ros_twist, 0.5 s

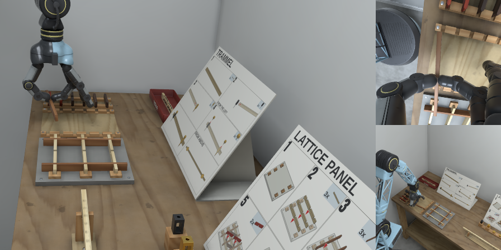R 497 -77 67, 0 0 -100, 99 -15 0, 0, tips 0 -15 158, 30 98 175, 0 9 160, -30 104 173. Camera 115 -1386 569, 51 78 -38, 86 -50 11

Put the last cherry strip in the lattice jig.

twist: {linear: {x: -0.001, y: -0.117, z: 0.000}, angular: {x: 0.00, y: 0.00, z: 0.68}}
gripper: {position: 0.000}
thumb: {thumb_x: 0.000, thumb_y: 0.000, thumb_z: 0.000}
index: {index_x: 0.000, index_y: -0.002, index_z: 0.001}
middle: {middle_x: 0.000, middle_y: 0.000, middle_z: 0.000}
ring: {ring_x: 0.000, ring_y: -0.017, ring_z: 0.007}
